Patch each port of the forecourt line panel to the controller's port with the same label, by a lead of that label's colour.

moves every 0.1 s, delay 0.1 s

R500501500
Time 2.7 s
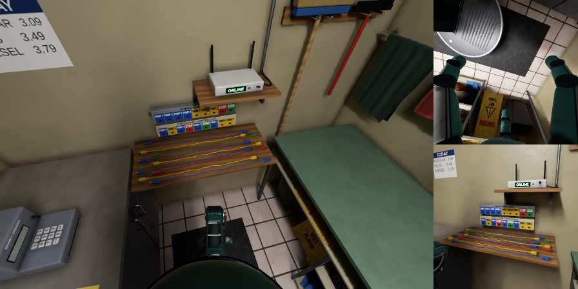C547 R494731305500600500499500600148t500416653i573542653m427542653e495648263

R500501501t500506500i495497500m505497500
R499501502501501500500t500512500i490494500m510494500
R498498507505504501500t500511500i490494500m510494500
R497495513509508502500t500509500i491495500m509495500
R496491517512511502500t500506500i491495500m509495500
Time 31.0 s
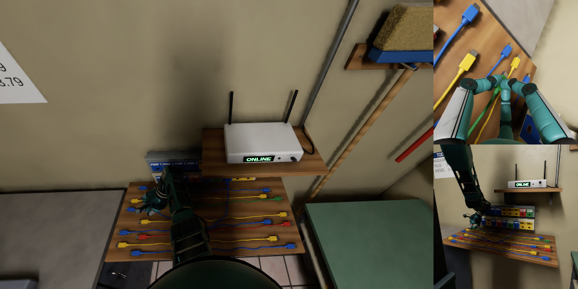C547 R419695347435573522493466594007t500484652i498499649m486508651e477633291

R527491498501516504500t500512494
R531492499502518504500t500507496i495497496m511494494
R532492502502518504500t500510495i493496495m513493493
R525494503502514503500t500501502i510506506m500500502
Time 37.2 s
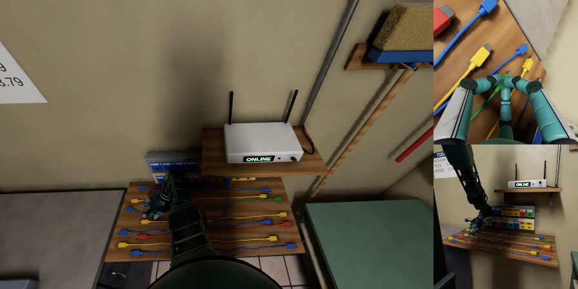C547 R420703345433573515483466592008t500484652i504502650m486508652e476628296

R500485500m508495496
R500488500i499499500m508494496
R500492500i499499500m508494495
R499496501i500499500m508494495
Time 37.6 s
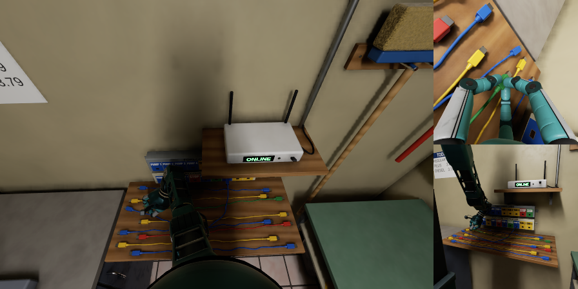C547 R420697345434573515483466592008t500484652i503502650m486508652e477631294

Rm508493495
Rm508493496
R500501500m508493496
Ri500499500m508493496
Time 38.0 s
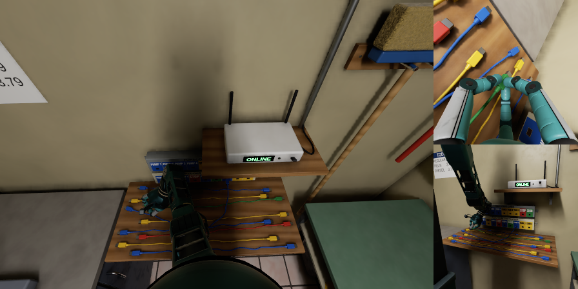C547 R420695345434573514483466592008t500483652i504502651m486508652e477631293

Rt500507497m508492495
R501500500500501500500t500511494i495496496m513489491
R503499500500502501500t500513493i492495494m516488489
R509497500501507502500i492495495m516488489
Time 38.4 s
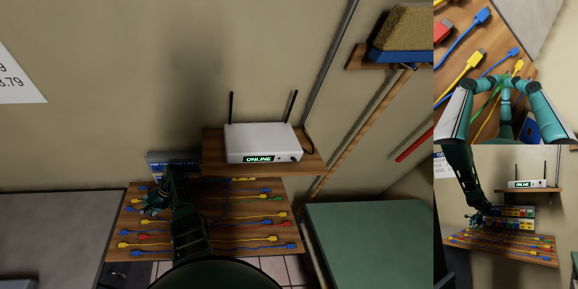C547 R420695345434573515483466592007t500484652i504502651m486508652e477631293

R516495499501513503500i493495496m515488489
R522493499501517504500i494496496m515487489
R526492500501518505500i495496497m515487489
R528493503502519504500t499513493i495496497m515487489
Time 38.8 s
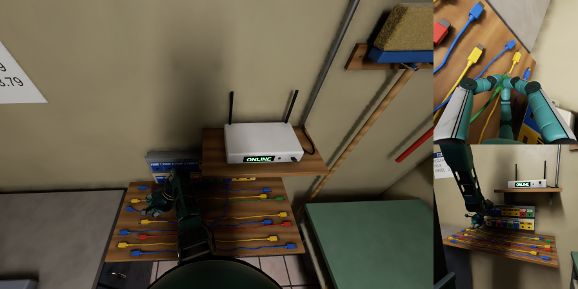C547 R426693345434571526499465594006t500484651i502501650m487508652e483638284

R530494505502519504500i495496497m515487489
R531493507502519504500t499513493i496496497m515486489
R532492509502519503500t499513493i496496497m515486489
R534491510503519503500t499513493i496496497m515486489
